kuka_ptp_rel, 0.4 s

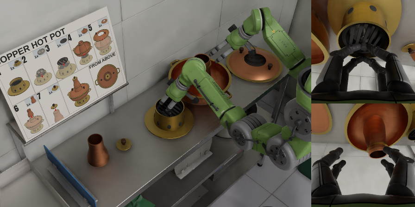R joints 3 -27 80 69 146 109 54, 576 -225 233, 54 -2 -84, 5 100 1, 96, tips 18 -56 147, 18 56 147, -18 56 146, -18 -56 146. L joints -19 10 40 54 140 97 87, 648 52 97, 43 5 -90, -14 99 -1, 10, tips 18 14 146, 18 -12 146, -18 -5 146, -18 6 145. Torso joints 748. Base. Camera -30 956 1234, 45 -55 -71, -78 -63 0

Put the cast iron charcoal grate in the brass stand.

R: PTP_REL {A1 -0.01, A2 0.10, A3 -0.02, A4 -0.09, A5 -0.01, A6 0.00, A7 0.01}
R: GRIP(95.5)
L: PTP_REL {A1 0.06, A2 -0.10, A3 -0.06, A4 0.05, A5 0.09, A6 -0.13, A7 0.02}
L: GRIP(17.0)
L: SET_thumb({thumb_x 0.3, thumb_y 17.2, thumb_z 5.9})
L: SET_index({index_x 0.0, index_y -22.8, index_z 9.4})
L: SET_middle({middle_x 0.0, middle_y -20.8, middle_z 9.7})
L: SET_ring({ring_x 0.0, ring_y 21.2, ring_z 10.1})
